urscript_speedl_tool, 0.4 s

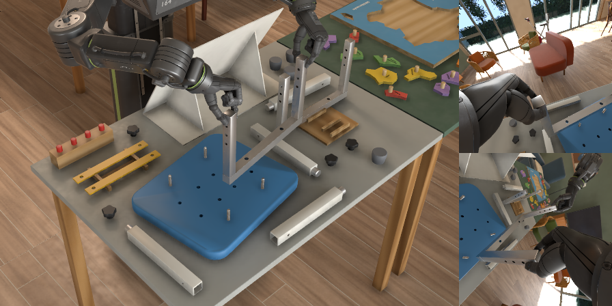R 9 858 1094, 34 90 -27, 64 -1 77, 8, tips 13 24 104, 13 52 105, 6 38 52, -8 35 47, -18 35 43. L 182 854 1302, -26 91 -33, -77 1 64, 9, tips 14 -23 104, 13 -51 106, 6 -38 52, -8 -36 47, -19 -35 42. Base. Camera 1203, 1 66 75, 100 -1 0

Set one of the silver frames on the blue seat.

speedl(in_tool([0.032, -0.087, 0.074, 0.00, 0.00, 0.00]), a=5) # right
rq_move(255) # right
set_thumb([0.000, 0.000, 0.000]) # right
set_index([0.000, 0.000, 0.000]) # right
set_middle([0.000, 0.000, 0.000]) # right
set_ring([0.000, 0.000, 0.000]) # right
set_little([0.000, 0.000, 0.000]) # right
speedl(in_tool([0.044, 0.002, 0.107, 0.00, -0.01, -0.02]), a=5) # left
rq_move(255) # left
set_thumb([0.000, 0.000, 0.000]) # left
set_index([0.000, 0.000, 0.000]) # left
set_middle([0.000, 0.000, 0.000]) # left
set_ring([0.000, 0.000, 0.000]) # left
set_little([0.000, 0.000, 0.000]) # left
set_base([0.000, 0.000, 0.000])
